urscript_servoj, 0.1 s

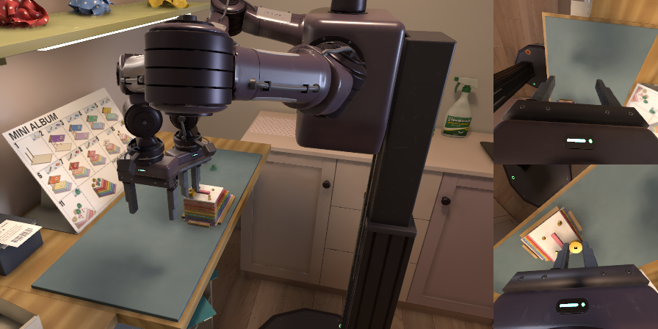R joints 103 -4 -115 93 -64 11 -144, 395 78 109, 1 0 -100, 49 87 0, 25. L joints 118 61 -124 121 -76 7 56, 402 270 167, 0 0 -100, 100 -2 0, 80. Torso joints 794. Base. Camera 68 868 615, 20 -87 -46, -97 -23 2
servoj([1.7954, -0.0768, -2.0028, 1.6216, -1.1139, 0.1913, -2.5063]) # right
rq_move(198) # right
servoj([2.0644, 1.0632, -2.1655, 2.1150, -1.3193, 0.1160, 0.9797]) # left
rq_move(70) # left
set_torso([0.794])
set_base([0.000, 0.000, 0.0000])

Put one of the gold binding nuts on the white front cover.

servoj([1.7889, -0.0695, -1.9985, 1.6218, -1.1157, 0.1929, -2.4866]) # right
rq_move(228) # right
